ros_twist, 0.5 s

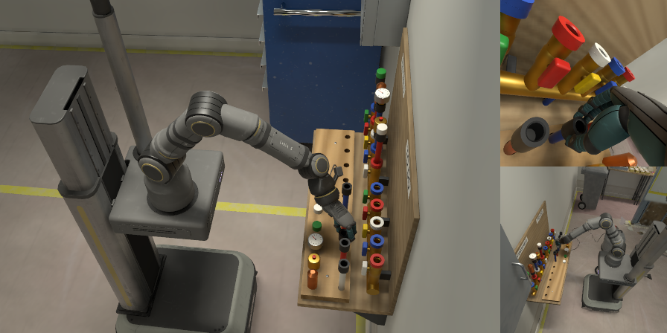R 554 -84 93, 4 -5 -100, 69 -72 6, 22, tips 13 19 105, 20 54 106, 5 54 105. Base. Camera 516 -925 1348, -15 64 -76, 99 15 -7

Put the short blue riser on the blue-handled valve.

twist: {linear: {x: 0.002, y: 0.000, z: 0.072}, angular: {x: 0.00, y: 0.00, z: 0.00}}
gripper: {position: 0.005}
thumb: {thumb_x: 0.001, thumb_y: 0.026, thumb_z: -0.005}
index: {index_x: -0.002, index_y: -0.014, index_z: -0.001}
middle: {middle_x: 0.000, middle_y: -0.003, middle_z: -0.003}
cmd_vel: {linear: {x: 0.000, y: 0.000}, angular: {z: 0.000}}
